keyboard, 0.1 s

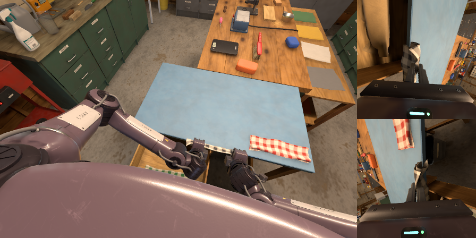R 253 664 214, 19 71 68, -19 70 -69, 3. L 93 663 260, 19 70 68, 18 -71 68, 9. Base. Camera 1619, 0 86 52, 100 0 0

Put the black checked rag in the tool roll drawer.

R> z2 L> x3
